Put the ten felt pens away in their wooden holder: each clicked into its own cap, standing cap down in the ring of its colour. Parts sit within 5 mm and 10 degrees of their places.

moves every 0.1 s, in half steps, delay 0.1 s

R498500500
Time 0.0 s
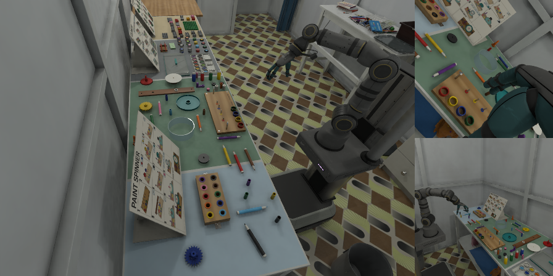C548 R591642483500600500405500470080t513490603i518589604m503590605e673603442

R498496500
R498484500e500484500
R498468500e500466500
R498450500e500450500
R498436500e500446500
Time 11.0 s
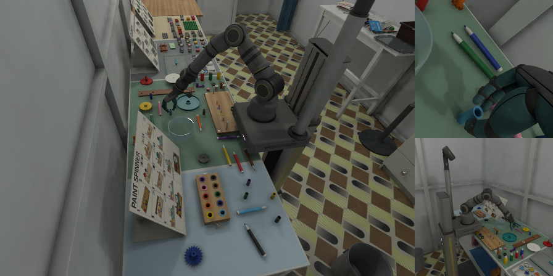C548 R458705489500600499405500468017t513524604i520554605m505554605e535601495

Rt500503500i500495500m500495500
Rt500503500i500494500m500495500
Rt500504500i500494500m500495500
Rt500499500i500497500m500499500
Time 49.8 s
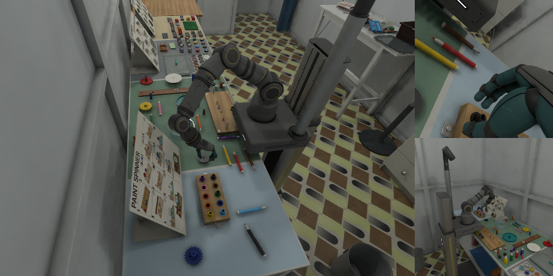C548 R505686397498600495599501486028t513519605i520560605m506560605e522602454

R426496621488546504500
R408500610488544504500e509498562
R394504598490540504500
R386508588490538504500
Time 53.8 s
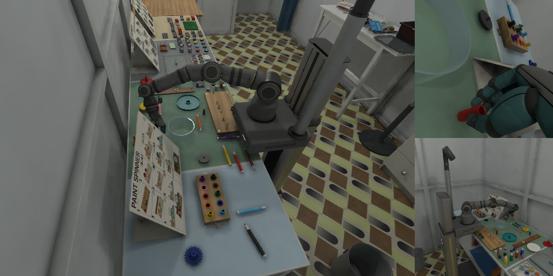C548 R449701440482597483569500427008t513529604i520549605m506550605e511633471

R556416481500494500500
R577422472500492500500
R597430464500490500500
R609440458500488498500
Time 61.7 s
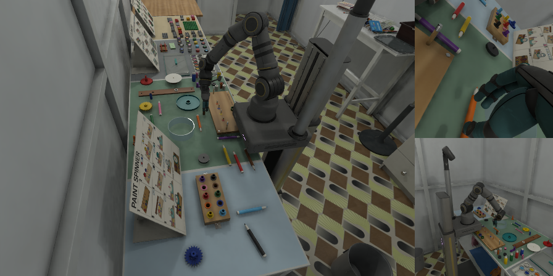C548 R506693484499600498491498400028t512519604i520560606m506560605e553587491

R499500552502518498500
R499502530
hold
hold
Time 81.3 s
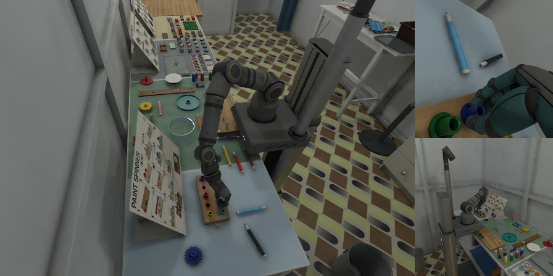C548 R521703352494599488569496427010t513526605i521549606m505548605e522611435

Rt500498500i500502500m500502500
Rt500494500i500507500m500508500
R500498502t500492500i500510500m500511500
Rt500495500i500508500m500509500
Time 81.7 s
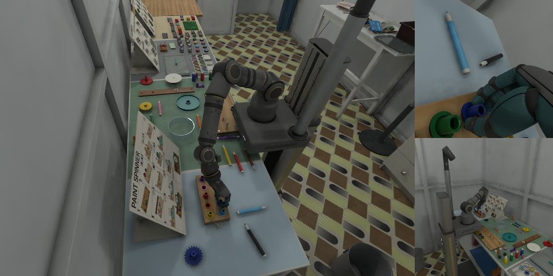C548 R521703352494599488569496427018t513523605i520554606m505553605e522611435

hold
Rt499500500i500501500m500501500
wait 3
R500482504
R498466510
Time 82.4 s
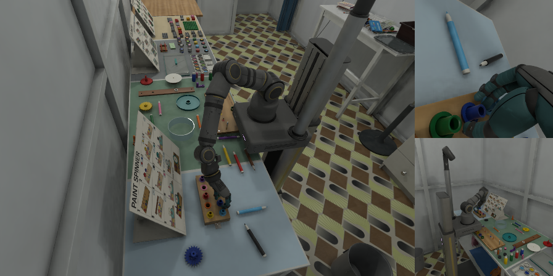C548 R521703352494599488569496427028t513519605i520560606m505560605e522611435

R497448530500504498500
R495440556500508498500
R490442590500512498500
R488450616502516498500
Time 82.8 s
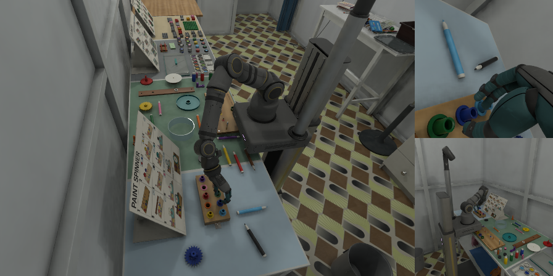C548 R520696356494599488567496426028t513519605i520560606m505560605e524605440

R487462634502518498500
R487470642502518496500
R487476644502518496500e552446593
R487482646502520496500
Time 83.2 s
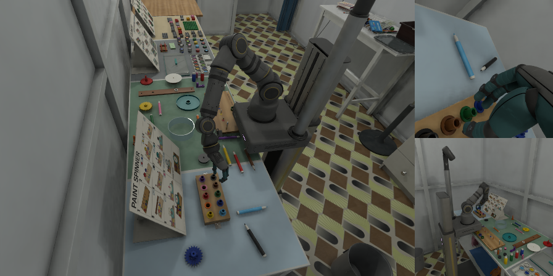C548 R518689376493599489559495420028t513519605i520560606m505560605e529594457

R487486644504520496500
R487488646504520496500
R485488646504518496500
R485490646502520498500
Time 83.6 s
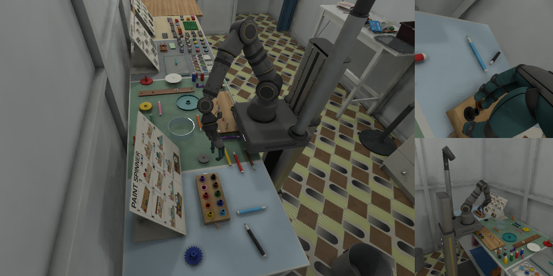C548 R516686401494599491550495413028t513519605i520560606m505560605e539587470

R485492646502520498500
R485494644502520498500
R485494644502518496500
R485496644502518496500
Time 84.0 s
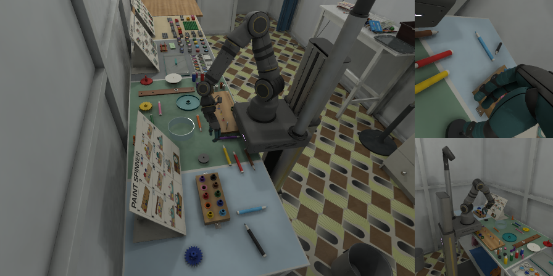C548 R514684425494600493539495408028t513519605i520560606m505560605e551582477

R485496646504520496500
R485498648504520496500
R485498648504520496500
R485500646502520496500
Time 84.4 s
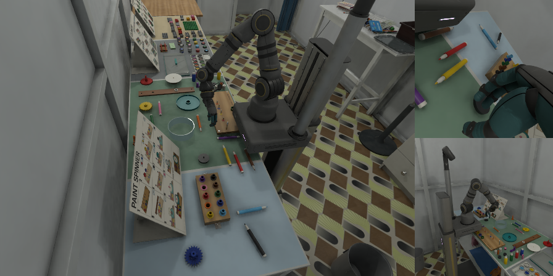C548 R512684449495600494528496404028t513519605i520560606m505560605e557581480

R485500646502520498500
R485500646502520498500
R485502648504520498500
R485502646504520496500
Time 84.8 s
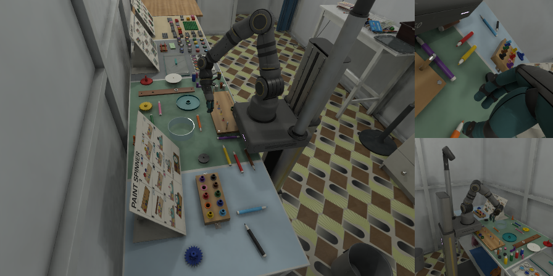C548 R509684473496600495517496402028t513519605i520560606m505560605e558583488

R485504646504520496500
R485504646504520496500
R485506646504520498500
R487506644504520498500
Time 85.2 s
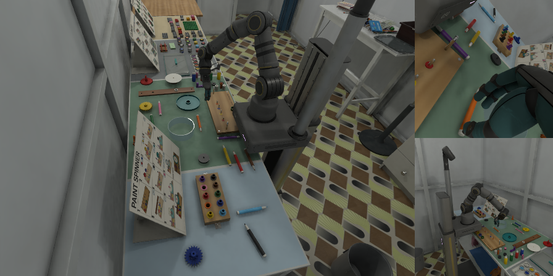C548 R507684497497600497505497400028t513519605i520560606m505560605e557589497

R487508644502520498500
R487510644502520498500
R485512642502520498500
R485512636504518498500
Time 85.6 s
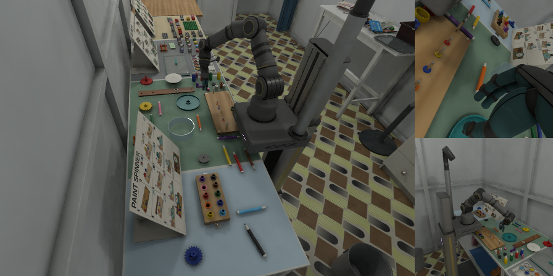C548 R505685522498600497494497400028t513519605i520560606m505560605e555599507

R486514618504516498500
R490516598504514498500
R491520570502510498500
R493522546502508500500
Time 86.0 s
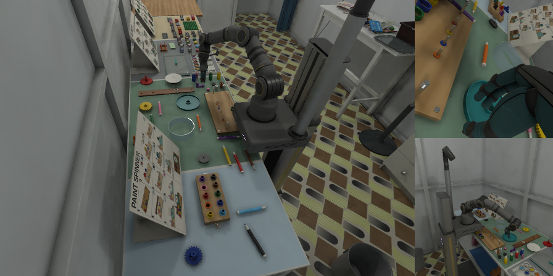C548 R503687543500600499484499401028t513519605i520560606m505560605e551612514

R494516524502504500500
hold
R498502502
hold
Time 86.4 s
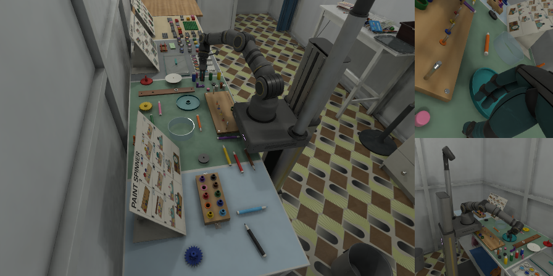C548 R502690549500600499481499402028t513519605i520560606m505560605e549619517

hold
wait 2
R500500496
hold
hold
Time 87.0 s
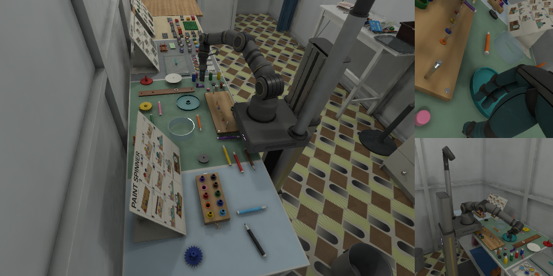C548 R502690549500600500481500402028t513519605i520560606m505560605e549619517

hold
hold
B500496500
B500485500
B501469500
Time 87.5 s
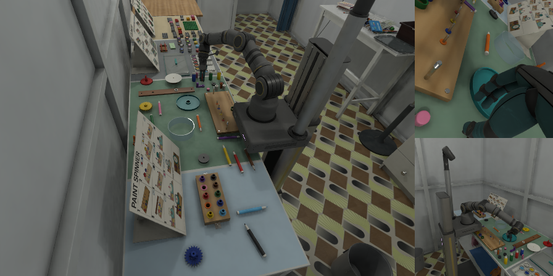C548 R502690549500600500481500402028t513519605i520560606m505560605e550619517

B501454499
B501444499
B500441499
B500444499
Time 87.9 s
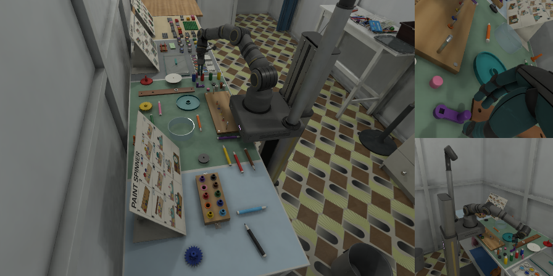C548 R499690568500600500481500402028t513519605i520560606m505560605e546619533

B500452499
B501465500
B501482500
hold
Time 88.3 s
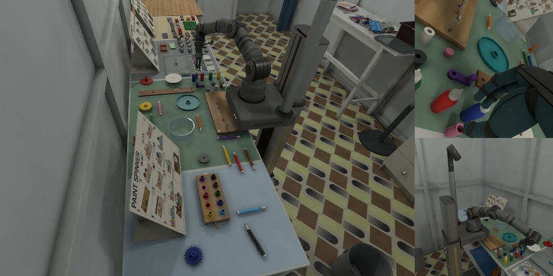C548 R495691586500600499480499402028t513519605i520560606m505560605e543619552

hold
hold
hold
R498500500
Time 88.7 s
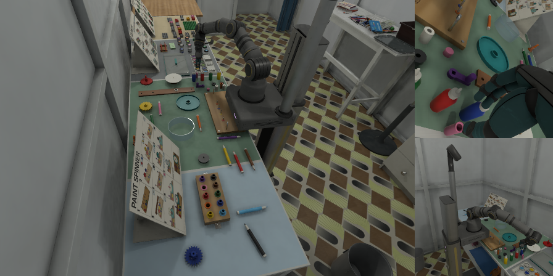C548 R495690586500600500480500402028t513519605i520560606m505560605e543619553

hold
hold
R496502500500488500500
R492504500500476500500
R488508500500466500500
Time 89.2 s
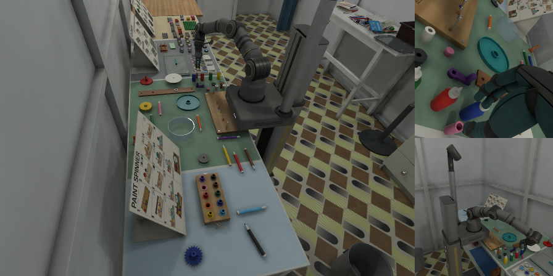C548 R495690586500600500483500401028t513519605i520560606m505560605e542619553

R488510500500466500500
R490512500502468500500
R490512500502474500500
R492514500502478500500
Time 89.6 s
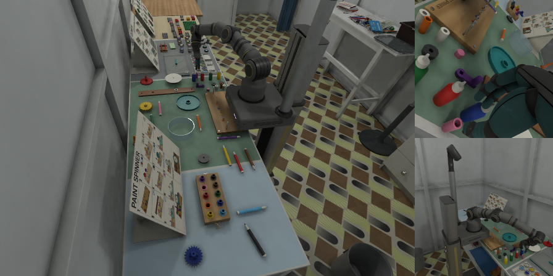C548 R493692586500600500503500400028t513519605i520560606m505560605e537626553

R494516498500484500500
R496526500500490498500
R498536498t500502500i500498500m500498500
R498548500t500505499i499497499
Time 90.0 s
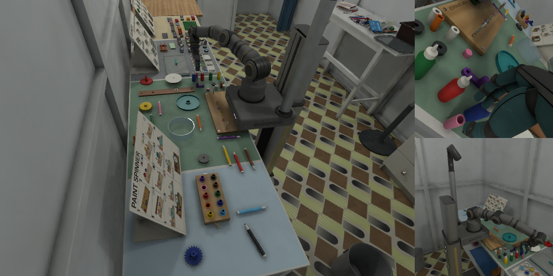C548 R492696586500600500512500401028t513519605i520560606m505560605e534631552

R500552500t500503500i500497500
R500546500t500505500i500495500m500495500
R500534498
R498518498t500504500i500494500m500495500
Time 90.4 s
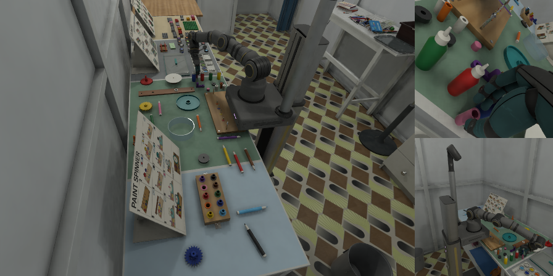C548 R493704586501600500512500401019t513524604i520556606m505556605e533637552

Rt500504500i500494500m500495500
Rt500504500i500494500m500495500
Rt500504500i500494500m500495500
Rt500499500m500499500
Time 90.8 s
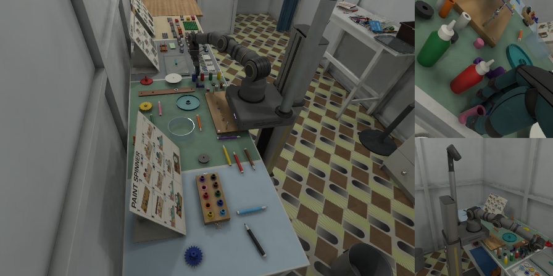C548 R492705586500600500512500401010t513527605i520549606m505551605e533639552

Rt500505499i499498499m500499499
R500500500t501510497i499497498m500497498
Rt501513496i499497498m500496498
Ri499496498
